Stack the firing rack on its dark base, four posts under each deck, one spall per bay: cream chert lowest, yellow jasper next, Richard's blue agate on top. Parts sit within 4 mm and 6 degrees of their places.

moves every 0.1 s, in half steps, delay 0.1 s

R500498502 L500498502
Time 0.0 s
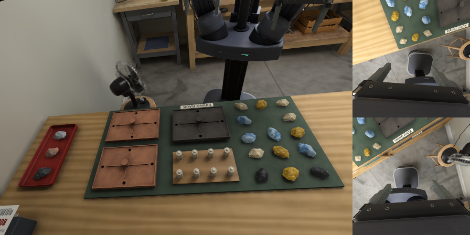C550 R518577444500600500407500537110e500512520 L591583405500600500407500536110e641512464

B504498504
B513494515
B525489529
B537484541
B548480552
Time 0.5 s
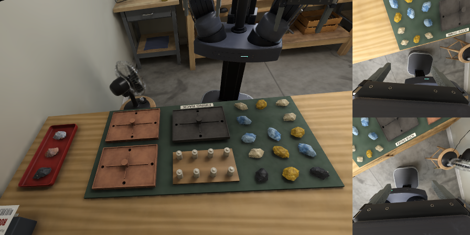C550 R517577436500600500405500531110e496512513 L592583401500600500405500531110e639512462

B553478558
B555477561
B555477562
B551479558
B544482549
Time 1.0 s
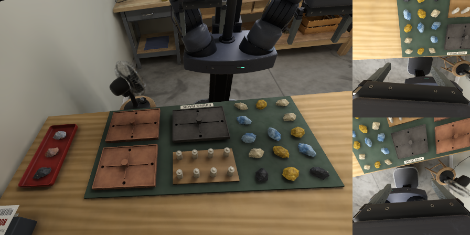C550 R516577399500600500400500509110e478512471 L596583381500600500400500509110e629512453

R503498506 B534486538
B523490526
B509496511
hold
hold
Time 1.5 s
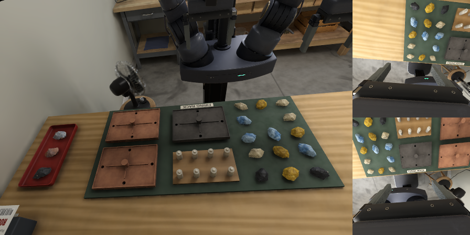C550 R518577383500600500400500499110e473512446 L600583373500600500400500499110e625512447

hold
hold
hold
hold
hold
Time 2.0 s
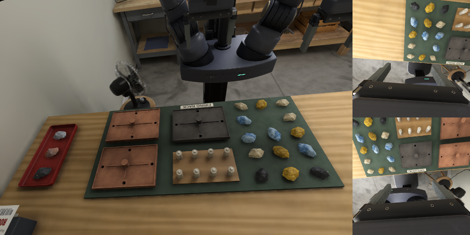C550 R518577383500600500400500499110e473512446 L600583373500600500400500499110e625512447

R502510488500500500460 L498516510500512500460
R508524469500500500460 L499538516500526500460
R512540449500500500460 L499564524500540500460
R516552438 L498582532500552500500
R518562428498500500500 L498596534498564500500
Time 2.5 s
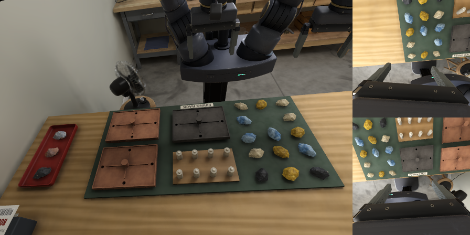C550 R520584375500600501400500499106e475513440 L600594377500600500402500521106e625513448

R519566422498500500460 L500604535498574500460
R518568424498500500460 L498604530500578500469
R516570424498500500463 L497606526500578500500
R516574424 L498610524500576500500
R518574428 L499606518500570500500
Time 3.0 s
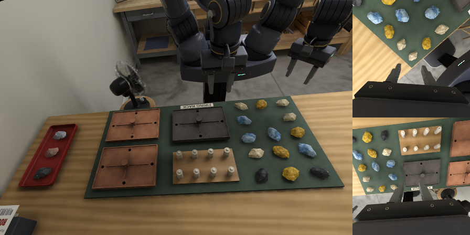C550 R525603353500600501400500499034e483519418 L600623385500600500439500579053e625514441

R515578430 L499596514500560500500
R515580432 L498580510500546500500
R516584438 L499558506500532500500
R512584445 L500536502498520500500
R510580457 L502518502
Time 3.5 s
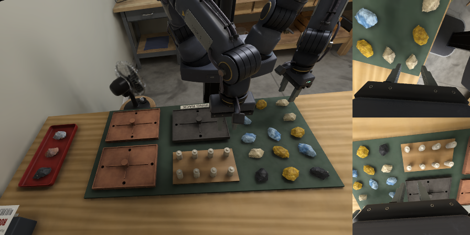C550 R529625335500600501400500499033e492532398 L600645387500600500480500598053e623519423

R508572471 L500506502500502500500
R505554485
R501532494
R498514500
R498504502
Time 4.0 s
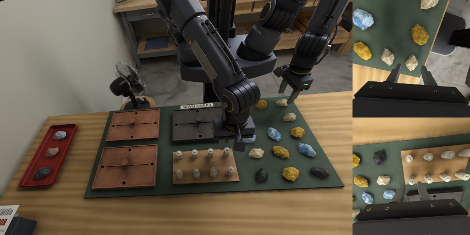C550 R531640329500600500400500499033e496543388 L600646387500600500482500598053e623520420

hold
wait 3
R499496504 L499498504
hold
hold
hold
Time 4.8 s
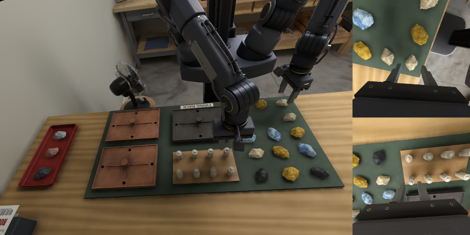C550 R531640329500600500400500499033e496543388 L600646387500600500482500598053e623520421

R500532502500498500500
R499560504500498500467
R497556504
R500530502
R500510502
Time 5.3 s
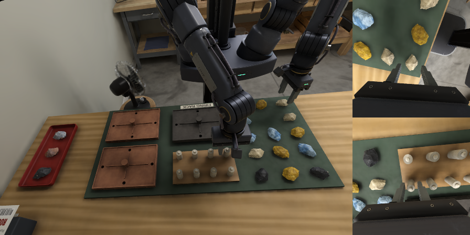C550 R530650329500600500400500498032e497547385 L600646387500600500482500598053e623520421

hold
hold
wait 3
R500482502
R501466506
R502458531e486468522
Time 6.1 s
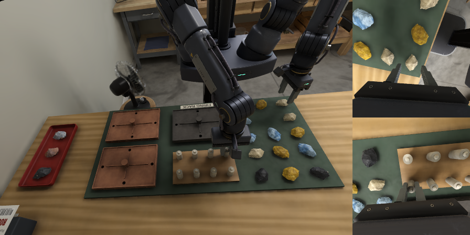C550 R530650329500600500400500498018e497547385 L600646387500600500482500598053e623520421

R501458557
R500460573
R502464586
R501470590 L500498502
R501474590
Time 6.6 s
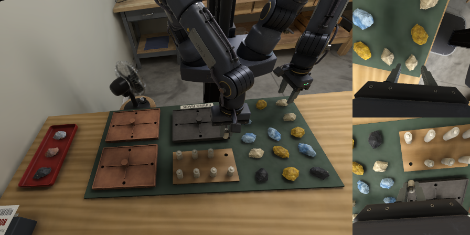C550 R531639344500600499400500498018e493534395 L600646387500600500482500598053e623520421

R501482582
R501488569
R501496549
R501502529
R499504514
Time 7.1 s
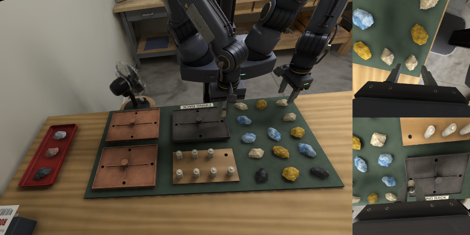C550 R532635364500600499400500498018e491525407 L600646387500600500482500598053e623520421

hold
R500500502
hold
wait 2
R502522502
R504544503
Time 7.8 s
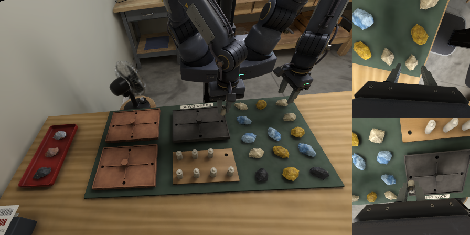C550 R532636365500600500400500498018e491524407 L600646387500600500482500598053e623520421

R504548503
R502540502
R498530502
R498520502
R500510502
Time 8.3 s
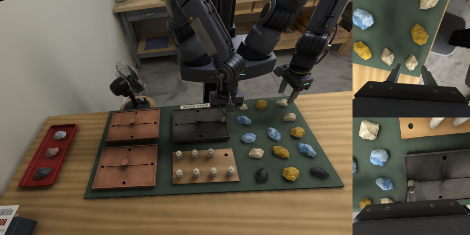C550 R533647365500600500400500498018e495529401 L600646387500600500482500598053e623520421

hold
hold
R500502502500502500515
hold
R500502502500500500500
hold
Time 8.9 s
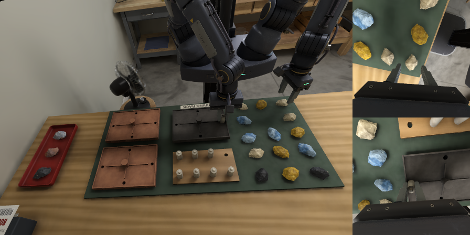C550 R532648365500600500400500498024e496529400 L600646387500600500482500598053e623520421

R500500502
hold
R500490502
R500474502
R497454495
R492436486
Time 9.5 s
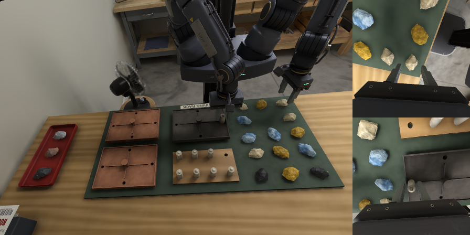C550 R533646365500600500400500498033e495528401 L600646387500600500482500598053e623520421

R486432469
R475442447
R469466429
R465486418e482530468
R463506418
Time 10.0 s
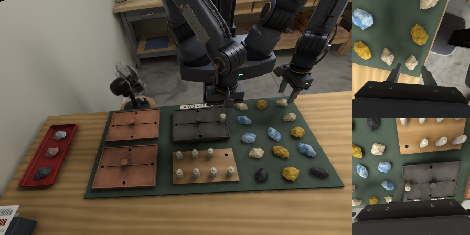C550 R528631354500600500400500498033e489526404 L600646387500600500482500598053e623520421

R462518420
R465526424
R469530435
R478528455
R487522471
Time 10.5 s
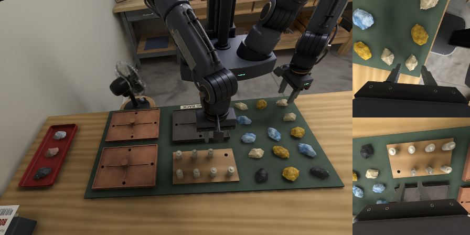C550 R518637333500600501400500498033e487538393 L600646387500600500482500598053e623520421

R494514487
R498506498
hold
R500500502
hold
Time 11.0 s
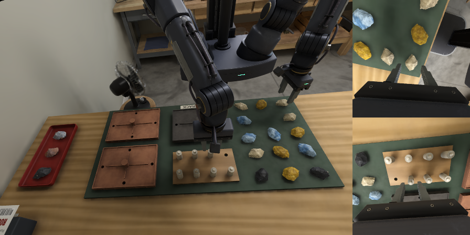C550 R516640329500600500400500498033e488542390 L600646387500600500482500598053e623520421

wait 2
R502530502
R502558502500500500467
R500554502
R500528500
hold
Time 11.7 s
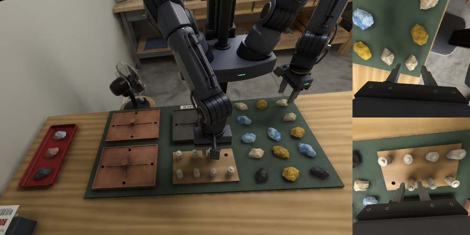C550 R516649329500600500400500498033e489546387 L600646387500600500482500598053e623520421

hold
R500500502
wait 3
R500482502
R500464508
R496450534
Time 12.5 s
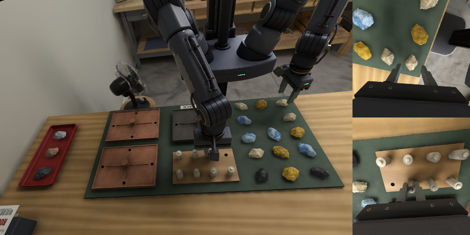C550 R516650329500600500400500498018e489546387 L600646387500600500482500598053e623520421

R490450563
R486456585
R484466595
R483474603
R482480605
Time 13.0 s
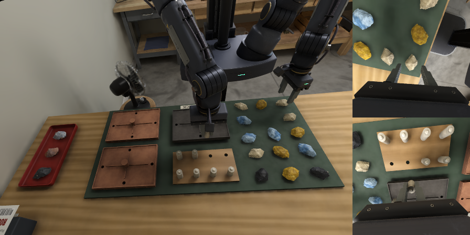C550 R514638345500600500400500498018e484531400 L600646387500600500482500598053e623520421

R482484607
R482488605
R485494591
R489498579
R492502555
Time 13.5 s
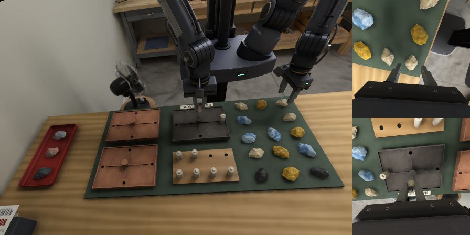C550 R510635373500600500400500498018e479520418 L600646387500600500482500598053e623520421

R493506535
R497506516
hold
hold
R500500502
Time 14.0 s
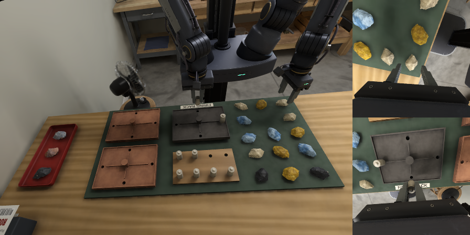C550 R509636381500600500400500498018e478518422 L600646387500600500482500598053e623520421

hold
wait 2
R500522502
R500544502e505518462
R500546502e505520460
R500536502498500500500e508514469
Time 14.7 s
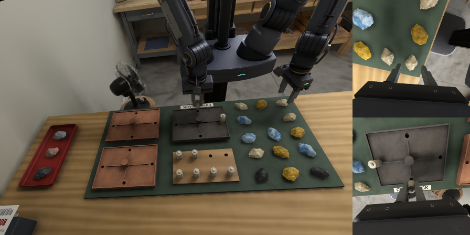C550 R509642381500600500400500498018e479520418 L600646387500600500482500598053e623520421

R500528502e511512474
R500522502
R500512502
hold
hold
R500504502500500500515
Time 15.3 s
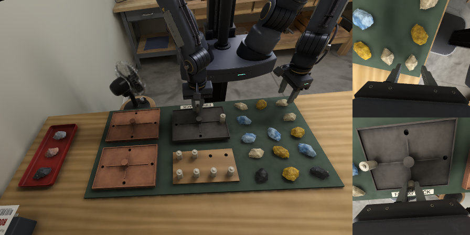C550 R509648381500600500400500498018e481523412 L600646387500600500482500598053e623520421

hold
hold
hold
hold
hold
R500488502
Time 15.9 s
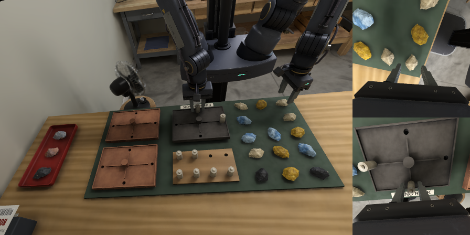C550 R509649381500600500400500498033e481523411 L600646387500600500482500598053e623520421

R500472502
R499454494
R497438481
R496434458
R492444435
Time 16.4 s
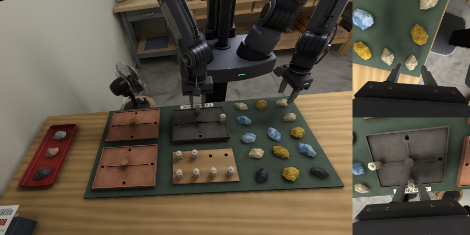C550 R508639379500600500400500498033e478520418 L600646387500600500482500598053e623520421

R491464419
R490484411
R491498407
R490506404
R489514406
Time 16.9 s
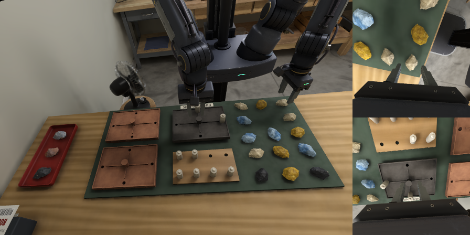C550 R506631357500600500400500498033e477524412 L600646387500600500482500598053e623520421

R490520411
R491524417
R491526429
R494524446
R496518467
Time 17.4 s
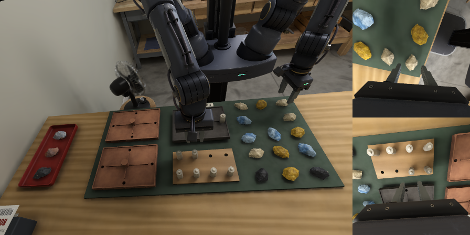C550 R503637333500600500400500498033e480537396 L600646387500600500482500598053e623520421

R499512486
R499506496
hold
R500500502
hold
hold
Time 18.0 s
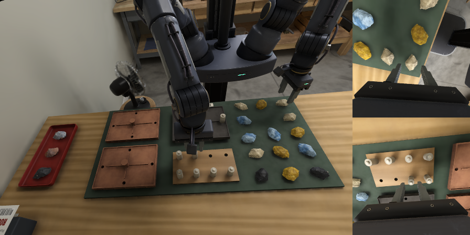C550 R502640328500600500400500498033e481541392 L600646387500600500482500598053e623520421

R501530504
R501558504500500500467
R500556502
R500528500
R500510502
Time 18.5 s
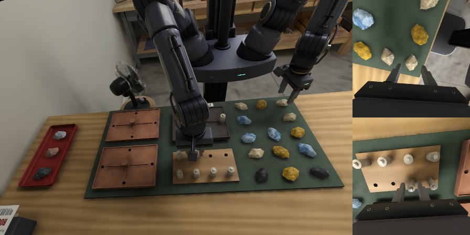C550 R503650328500600500400500498025e482545389 L600646387500600500482500598053e623520421

hold
hold
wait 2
R499488504
R501472506
R506454520
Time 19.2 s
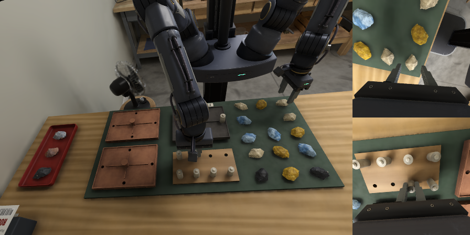C550 R503650328500600500400500498018e482545389 L600646387500600500482500598053e623520421

R513448539
R518450558
R520456567e490454545
R520464565
R516478556
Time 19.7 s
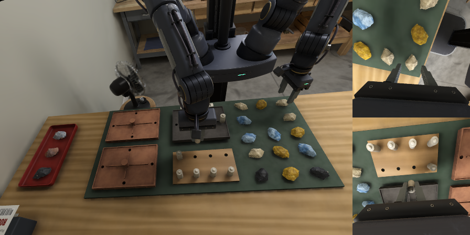C550 R506638340500600499400500498018e481533399 L600646388500600500482500598053e623520421

R513490541
R507500526
R502504513
hold
R500500502
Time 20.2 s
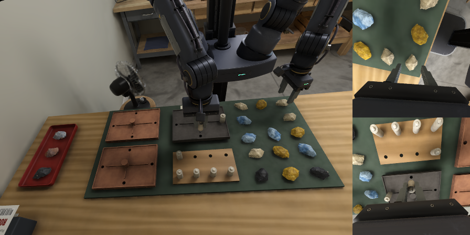C550 R509635349500600500400500498018e480529404 L600646387500600500482500598053e623520421

hold
hold
R502522502
R500544502
R500548502
R500538502
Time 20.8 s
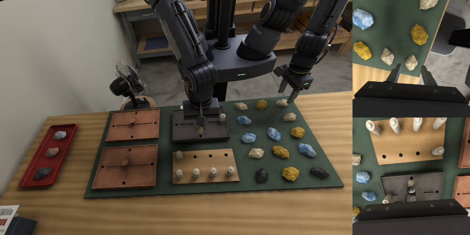C550 R509641349500600500400500498018e481531401 L600646387500600500482500598053e623520421

R500528502
R500522502
R500512502
hold
hold
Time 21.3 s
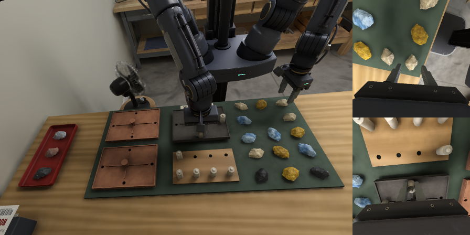C550 R509648349500600500400500498018e482534398 L600646388500600500482500598053e623520421

R500504502500500500515
hold
hold
hold
hold
hold
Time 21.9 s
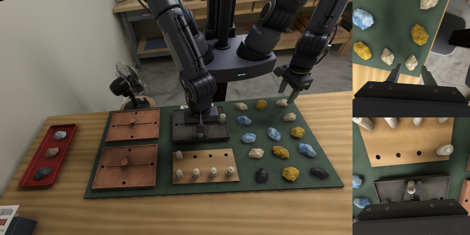C550 R509648349500600500400500498033e482534397 L600646387500600500482500598053e623520421

R500494502
R500480502
R500464500
R495442495
R484428487
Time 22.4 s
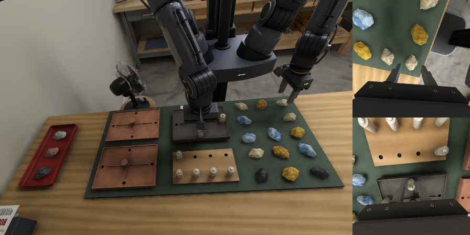C550 R509643349500600500400500498033e482532399 L600646387500600500482500598053e623520421

R465434469
R450458452
R442490440
R437514437
R445530447
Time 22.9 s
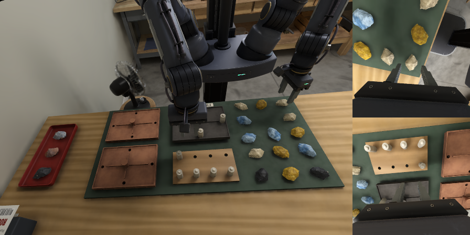C550 R497632337500600500400500498033e477532402 L600646387500600500482500598053e623520421

R455534459
R472530474
R486522487
R495512495
hold
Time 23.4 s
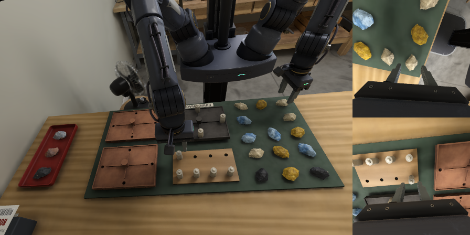C550 R489640328500600500400500498033e474540394 L600646387500600500482500598053e623520421

R500500502
hold
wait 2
R502530502
R502558502500500498467
R500554502
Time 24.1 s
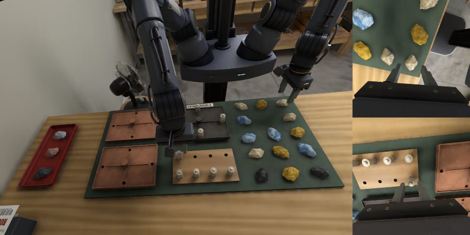C550 R489645328500600500400500498033e474542393 L600646388500600500482500598053e623520421

R500528502
hold
R502502502
hold
hold
hold
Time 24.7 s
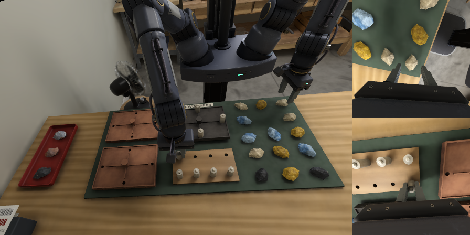C550 R489650328500600500400500498018e474546390 L600646387500600500482500598053e623520421

hold
R500486502
R499470508
R498458530
R496454556
R494456576
R492464586
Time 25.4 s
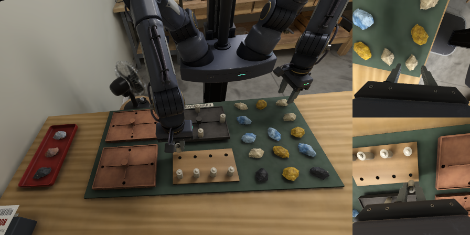C550 R488643334501600500400501498018e473538397 L600646387500600500482500598053e623520421

R491470590e482452564
R491474590e482458566
R493480580
R495488568
R495496548
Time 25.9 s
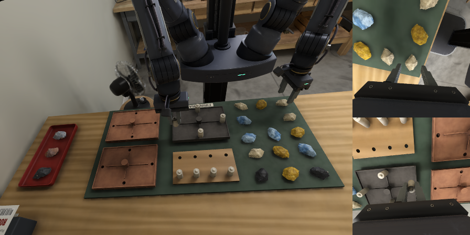C550 R486635357501600500400501498018e469525414 L600646388500600500482500598053e623520421

R496502532
R499504514
hold
hold
hold
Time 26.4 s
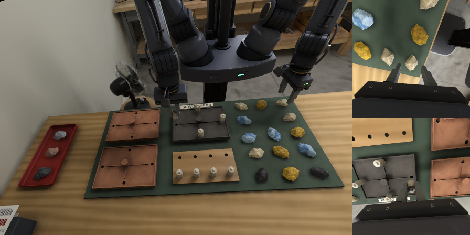C550 R486636365501600500400501498018e469523419 L600646387500600500482500598053e623520421

hold
R498522502 L501518504500502500500
R498544502500500502500 L503536505500504500500
R500548500 L502542502
R502538502 L502536502
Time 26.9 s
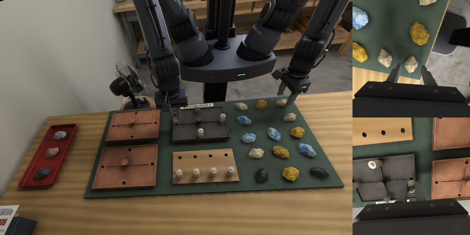C550 R485642364500600500400500498018e469525416 L600651388500600500483500599053e622522417

R500528502 L500524502
R500522502 L500514502498500500460
R500512502 L500508502498500500460
L502504502500500500460
hold
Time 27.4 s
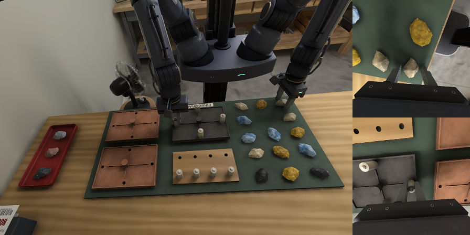C550 R485648364500600500400500498018e469528411 L600656388500600500483500599050e619525411

L500502500500500500460
L500502500498500500490
L500502500500500500490
L500502500500500500490
hold
